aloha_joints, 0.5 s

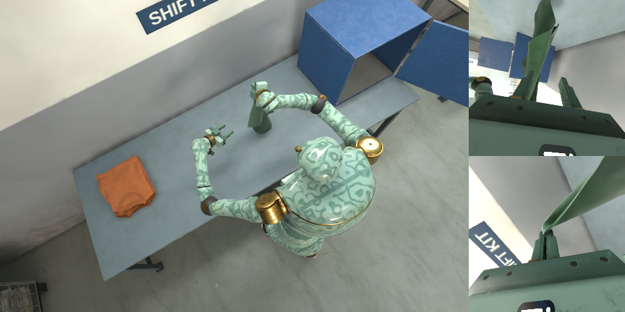R joints 85 2 -58 91 67 -136 38, 588 -11 511, 86 -12 -50, -45 31 -84, 3. L joints 48 47 -35 90 130 -72 -34, 548 190 337, 30 -87 -40, 94 33 0, 50. Torso joints 420. Base. Camera -120 364 1547, 39 -10 -92, -48 -87 -11
[0.838, 0.822, -0.606, 1.566, 2.265, -1.248, -0.594, 0.46, 1.487, 0.038, -1.011, 1.592, 1.174, -2.373, 0.663, 0.03, 0.420, 0.000, 0.000, 0.000]

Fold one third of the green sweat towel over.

[0.838, 0.822, -0.606, 1.566, 2.265, -1.248, -0.594, 0.46, 1.488, 0.038, -1.011, 1.592, 1.174, -2.373, 0.661, 0.00, 0.420, 0.000, 0.000, 0.000]
